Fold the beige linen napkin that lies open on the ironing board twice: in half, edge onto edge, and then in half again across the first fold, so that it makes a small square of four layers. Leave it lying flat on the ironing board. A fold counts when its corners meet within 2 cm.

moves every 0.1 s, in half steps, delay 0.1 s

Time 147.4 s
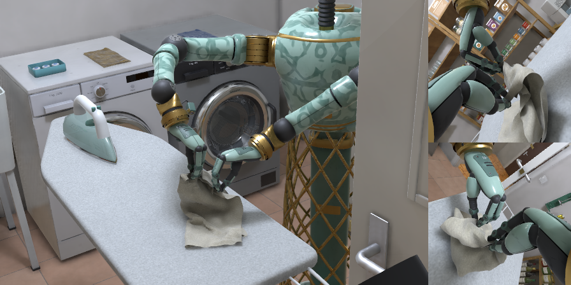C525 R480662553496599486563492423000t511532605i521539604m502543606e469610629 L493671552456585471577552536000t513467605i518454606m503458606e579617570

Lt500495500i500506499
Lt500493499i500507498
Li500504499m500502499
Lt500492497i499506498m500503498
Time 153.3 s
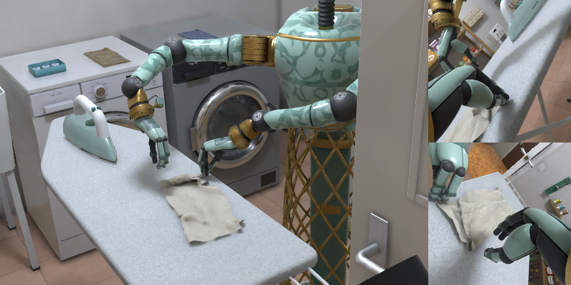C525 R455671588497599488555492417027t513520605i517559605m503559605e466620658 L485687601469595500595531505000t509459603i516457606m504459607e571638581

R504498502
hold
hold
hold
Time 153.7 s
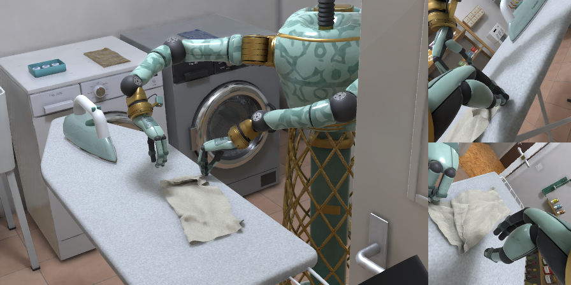C525 R454670587497599488555491417027t513520605i517559605m503559605e466620658 L485687602469595500595531505000t509459603i516457606m504458607e570638582

L506500501
R505500498
hold
hold
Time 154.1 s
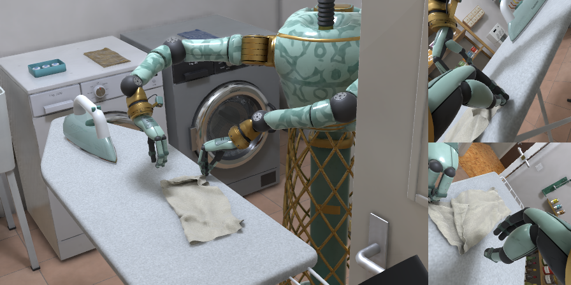C525 R454670587497599488555491417027t513520605i517559605m503559605e466620657 L485687602469595500595531505000t509459603i516457606m504458607e571638581

hold
R519494499503504499500t500494500i500507500m500506500 Lt505491496i501511495m500507496
R533490493507510499500 L505500503t504503500i501500499m499497498
R538490489510512499500 L505498503t503517501i501487500m500488499
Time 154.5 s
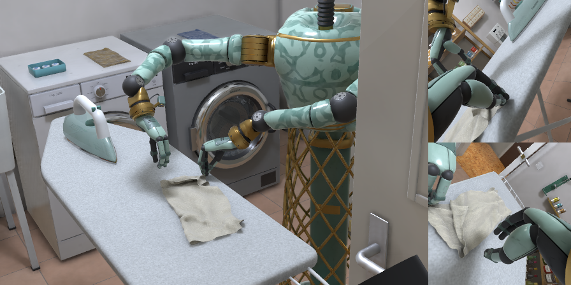C525 R456670586497599489553493415032t513517605i517562605m503562605e466620658 L485687602469595500595531505000t510459603i517460605m503459607e571638581

R540492490509512496500 Lt502522501i501481501m500484499
R537494491509512496500 L505496503t502520502m500487500
R534498491510514499500 L504494505t501512501i500491500m500490500
R532504495509516500500 L504488502
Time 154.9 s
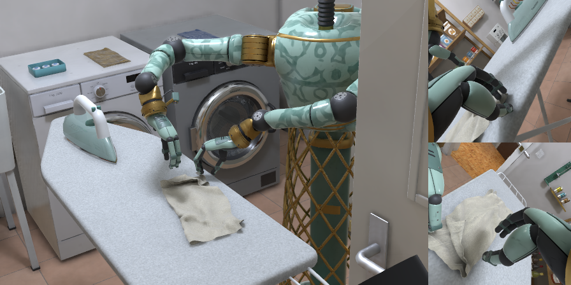C525 R464668583498600497544498410039t513514605i517566605m503565605e466619657 L485686602469595500595531505022t512478604i519443605m503444605e571638581

R530506496509516500500 L506480501
R530508496509516500500 L522464498500496500500e511488483
R530510496508516502500 L539448492502492501500
R530512496510516503500 L553444474499488502500
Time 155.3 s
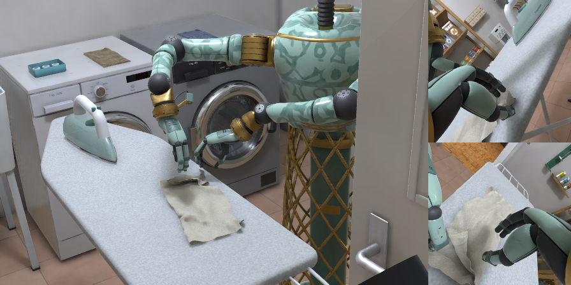C525 R470670582498600505533505406039t513514605i517566605m503565605e466618655 L488680601469595500595531507029t513481605i518440605m503440605e572636579

R530514496511516501500 L559448455497482501500
R529516497509516500500 L560462437498480499500
R527516497508516502500 L555478425498480499500e550486466
R527518497508516502500 L548492417496480498500e548496474
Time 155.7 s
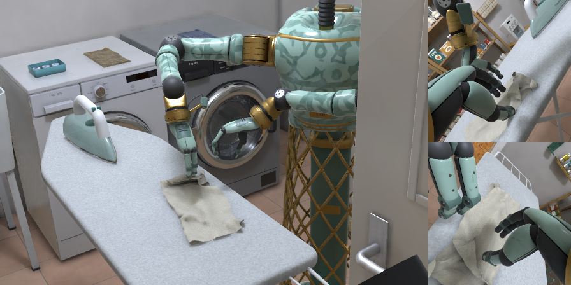C525 R475674581497599512521513403039t513514605i517566605m503565605e465617652 L500670590469595495593531519029t513481605i518440605m503440605e582630569

R523520499509516500500 L542498411496480498500
R515528501 L537502411497480496500
R509536505 L533506411496482495500
R504538509 L527508412496482495500e523494492
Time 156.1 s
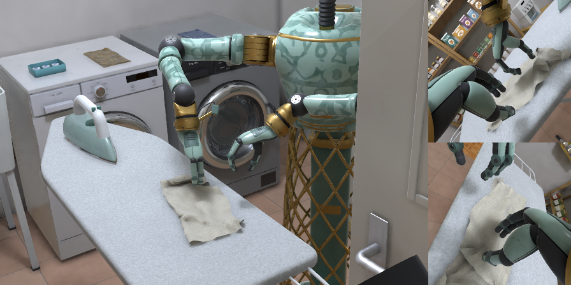C525 R479679581498598517512517402039t513514605i517566605m503565605e465616647 L508670570472595489590530532029t513481605i518440605m503440605e593628564

R501534514 L524508415498482495500e516498495
R504520523 L519508428498486495500
R505506528 L514506446497490496500
R505500532 L508502473498494499500
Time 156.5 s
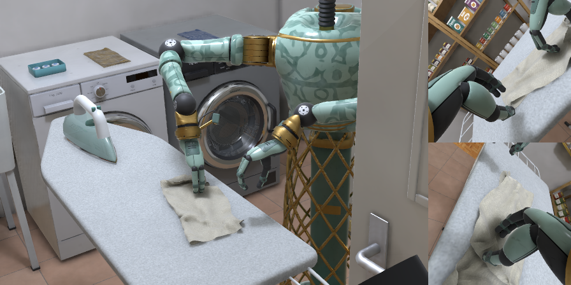C525 R479685584498599517512517402039t513514605i517566605m503565605e465618649 L512672552478596484587527542029t513481605i518440605m503440605e598626562

R506498535 L506500494
R504500534
R504500534
R505500532
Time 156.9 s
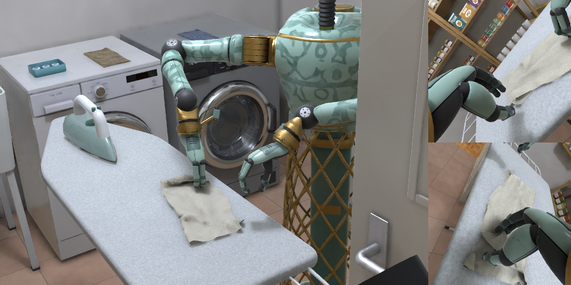C525 R479685591498599517512517402039t513514605i517566605m503565605e466621656 L513672549478596484586527543029t513481605i518440605m503440605e598626562

R505500532
R505500532
R505500532
R505500532
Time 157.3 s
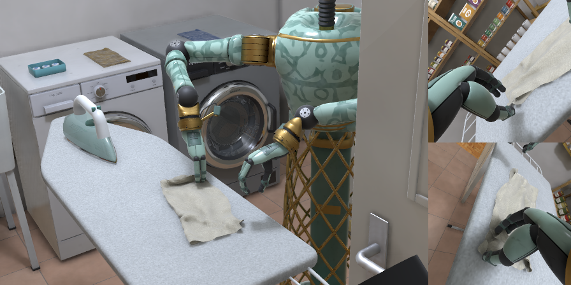C525 R480686598498599517512517402039t513514605i517566605m503565605e468624665 L513672549478596484586527543029t513481605i518440605m503440605e598626562

R505500532e511502526
R505500532
R505500532
R503500531
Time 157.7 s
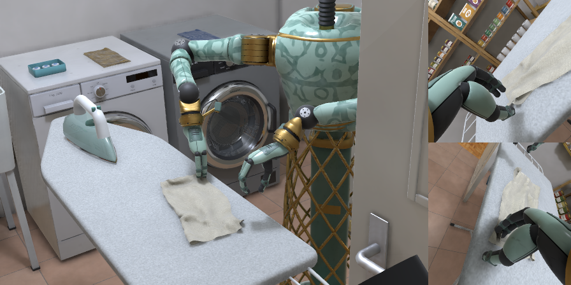C525 R480686605498599517512517402039t513514605i517566605m503565605e472625672 L513672549478596484586527543029t513481605i518440605m503440605e598626562

R503496531
R503474524
R499448511496496500500
R483440489487490500500
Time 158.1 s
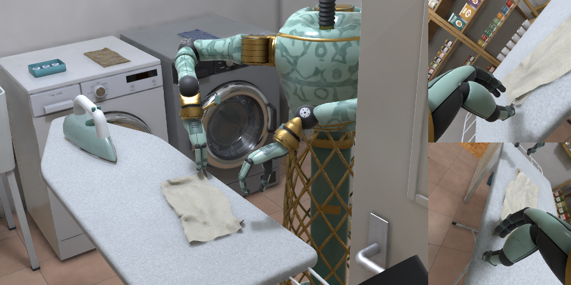C525 R480682610498599516513517402039t513514605i517566605m503565605e476627679 L513672550478596484586527543029t513481605i518440605m503440605e598626562

R467446468480482498500
R457456454479480497500
R452466446480482498500
R452474442483480502500
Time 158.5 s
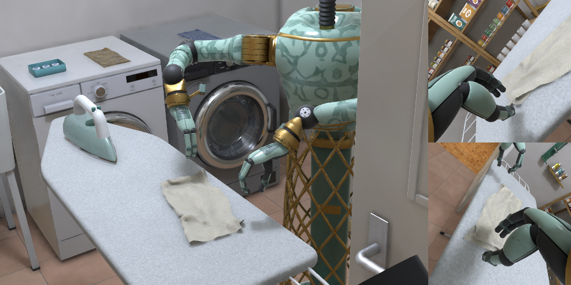C525 R472671602498600502525502403039t513514605i517566605m503565605e475627678 L513672549478596484586527543029t513481605i518440605m503440605e598626562

R456476439485476503500
R463478443488476505500
R471482452490478506500
R485490473494486503500
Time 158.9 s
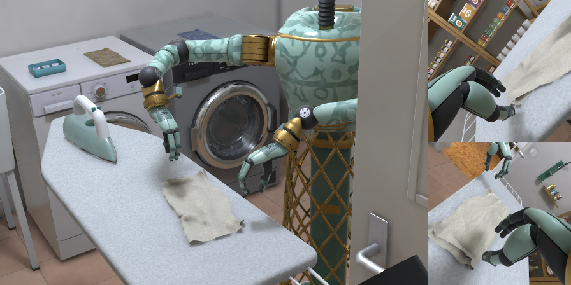C525 R462666589497600492542494409039t513514605i517566605m503565605e469623666 L513672549478596484586527543029t513481605i518440605m503440605e598626562

hold
hold
hold
R504498502
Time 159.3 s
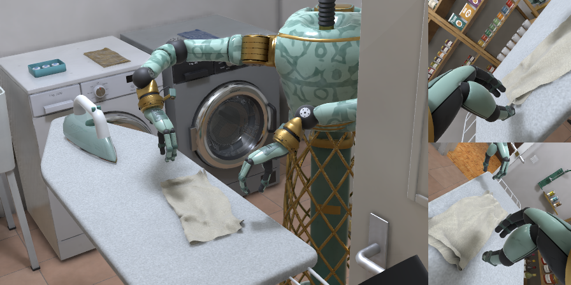C525 R461665586497599490546492411039t513514605i517566605m503565605e467621662 L513672550478596484586527543029t513481605i518440605m503440605e598626562

hold
hold
L502502501
hold
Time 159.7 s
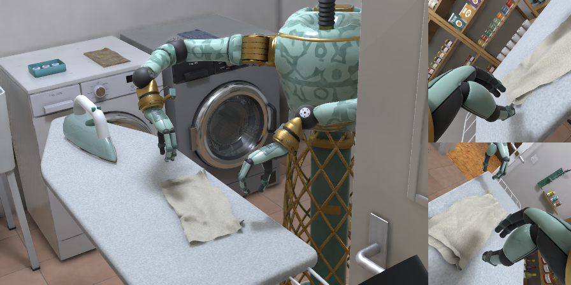C525 R461665586497599490546492411039t513514605i517566605m503565605e467621662 L513672549478596484586527543029t513481605i518440605m503440605e598626562

hold
L503498504
hold
R511508508504508500500t500495500i500504500m500505500 L493500496499498502500t500495500i500505500m500506500
R526522519511520497500 L476502485497498505500
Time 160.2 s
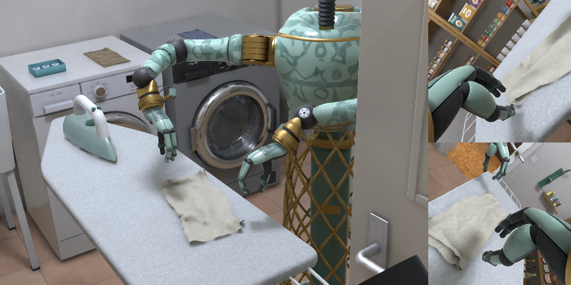C525 R461665586497599490546492411039t513514605i517566605m503565605e467621662 L513672550478596484586527543029t513481605i518440605m503440605e598626562

R535530528514528496500 L466506479496498507500t500497500i500501500m500501500
R540528531515530494500 L461508479495496509500t500493498i500503499m500501499
R547526535518528496500 L461510479497496510500t500499500i500501500m500501500
R553524536519528499500 L464516478497498510500t500495499i500504499m500503499
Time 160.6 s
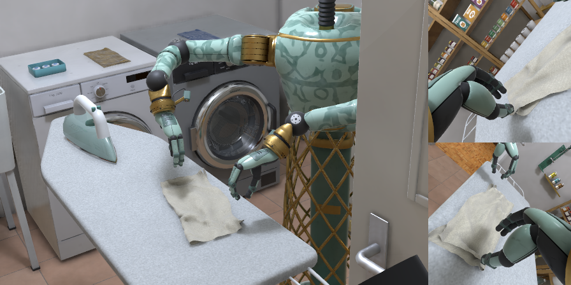C525 R467671592499600500528500404048t513509605i518569605m503570605e469623667 L505673545474595481584532544020t513476605i518444605m503443605e591628564

R554526534517530502500 L468524480495498509500t501492498i500506499m500504499
R547530530519530503500 L472532485493498508500t500501500i500500501m500501500
R532536520515522501500 L477536488495500509500i500498501
R516542509507510499500 L482536490496500507500
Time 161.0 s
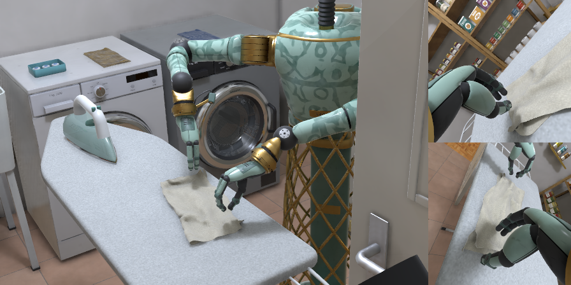C525 R477677599499599514506514401048t513509605i518569605m503570605e471624670 L497678540469592478581538545010t513470603i518449605m503447604e583633570

R505540503 L491530495495500504500
R501526503 L499522502
R504512502 L504512505
hold
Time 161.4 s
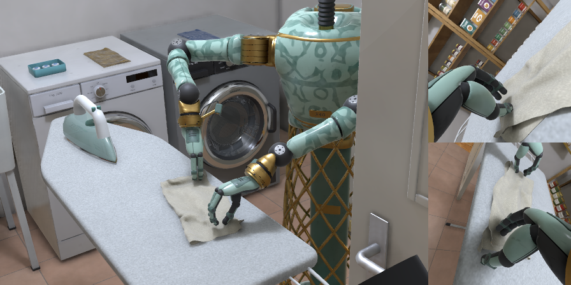C525 R479685600500598517502517402048t513509605i518569605m503570605e470624668 L493685538466591476580542543017t513475604i518445606m503446605e577638575

hold
hold
hold
hold
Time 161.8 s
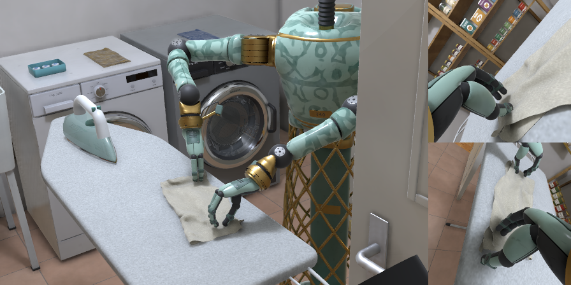C525 R479686600500599517502517402048t513509605i518569605m503570605e470624668 L493686538466591476580542543017t513475604i518445606m503446605e577638576

hold
R502500501 L510498508
R500500500 L511496508
R502500501
hold
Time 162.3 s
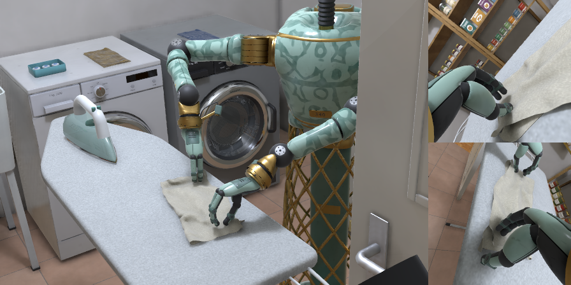C525 R479686600500598517502517402048t513509605i518569605m503570605e469624668 L494686538466591476580542543017t513475604i518445606m503446605e578638575

hold
L504500505
R503502504 L504502505
L504504505
R504504502 L505504503
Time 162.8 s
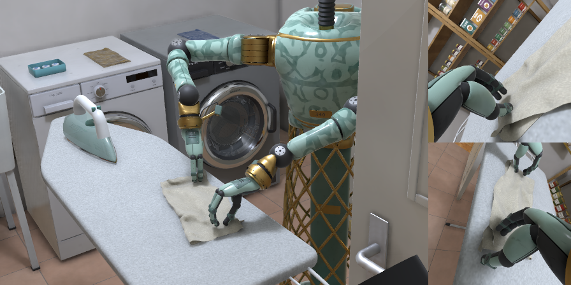C525 R479686600500599517502517402048t513509605i518569605m503570605e470624668 L493686538466591476580542543017t513475604i518445606m503446605e577638575

R504504502 L505502503
R504504502 L504502505
R503506504 L504504505
R504506509 L508504511t500501501
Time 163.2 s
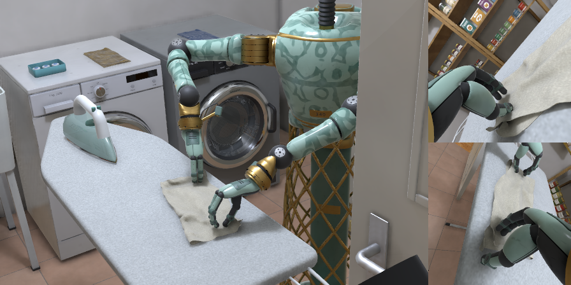C525 R479687600500599517502517401048t513509605i517569605m503570605e469624668 L493686538465591476580542543017t513475604i518445606m503446605e576639576

R507506517 L508504518
R506504522 L507504520t501504501
R508502523m501499500 L506504522
R508502523 L507506524t502507502
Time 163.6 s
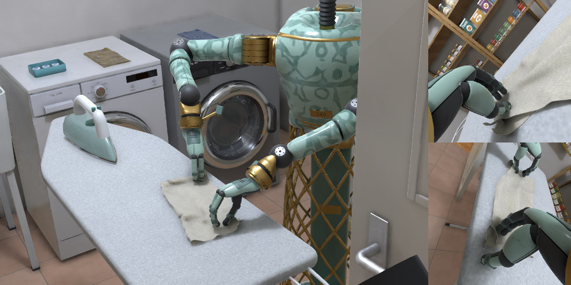C525 R479687602499599516502516401049t513509605i517571605m503571605e471625671 L494687540466591475580542543013t511471604i518445606m503446605e578640575

R506502522i501499501 L506506522t502508502
Lt503510502
Lt503512502
Ri501497500 Lt504513503
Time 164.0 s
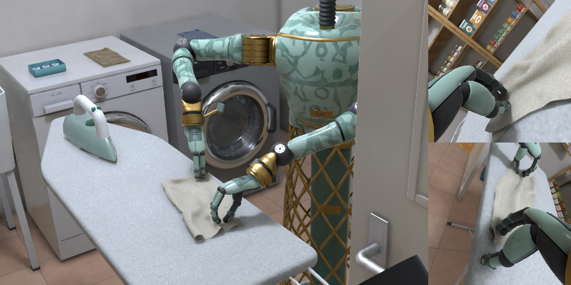C525 R480687606500599516502516401049t513509605i518572606m504570605e473625674 L494687544466591475580542543011t511470603i518445606m503446605e580641575

Lt504514503
R504494502 L506500506t504521502i500495500m500494500
R502466501497496501500 L511484508t505525502i500493500m500492500
R497440489493492501500i499499500 L520468509503500499500t504526501
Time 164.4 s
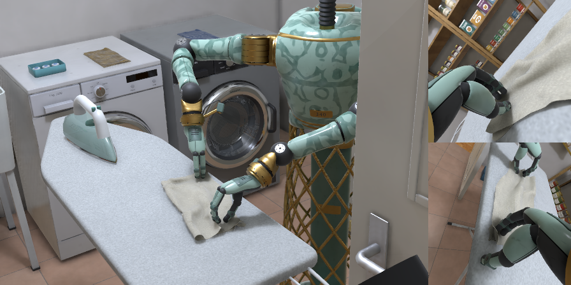C525 R480686606500599517502517401048t513509605i518569606m504570605e473625674 L494687544466591475580542543015t512472604i518445606m503445605e580641574

R489438471485484499500i499501500 L530464507505500496500t502518499
R482448454480478498500 L538468505504500493500t498499499
R475460441480476498500 L541474504505500491500t497490500
R472470435484476500500 L542480502506500489500t497488500e528476481
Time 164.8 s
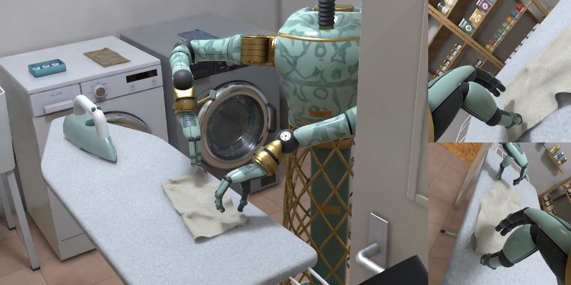C525 R477674600499600507513507401048t513509605i518569606m504570605e472625674 L499680545468592478581539544045t516496604i518439606m503438605e587635568

R470476434486474504500 L544484499508500490500t498491500
R473480437488474505500 L544486499508500490500
R480486446489478503500 L542490498508500489500
R485490460492484502500 L535492499508500489500
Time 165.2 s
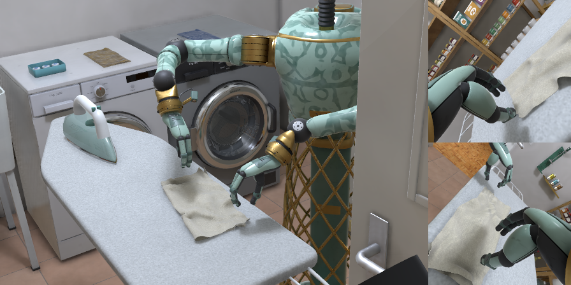C525 R470668584498600496532497405048t513509605i518570606m504570605e467621661 L509677544475595482584530546033t513484605i518438606m503438605e594630564

R493494483
R501498498 L508498502
R504500505499500502500
hold
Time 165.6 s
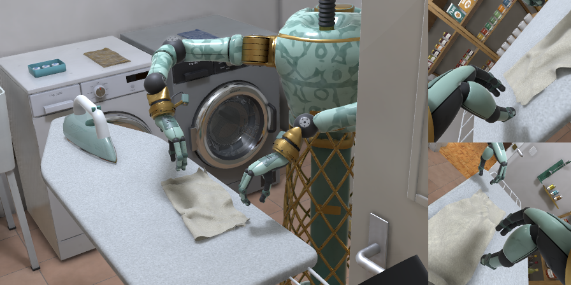C525 R468667578498600493539494408048t513509605i518570606m504570605e466619656 L513676544480597486585524547032t513483605i518438606m503438605e596626563

hold
hold
hold
L502502501
R505500503 L502502501
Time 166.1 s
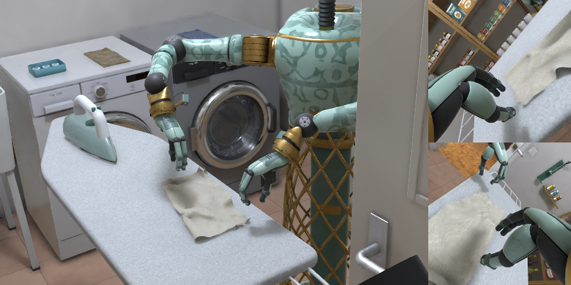C525 R468667579497600492539494408048t513509605i518570606m504570605e466619656 L513676544480597486585524547032t513483605i518438606m503438605e596626563

hold
L504500502
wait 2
R523498478t500504500i500496500m499495501 L517490511499502502500
R544498453500498500500 L530482524497506505500
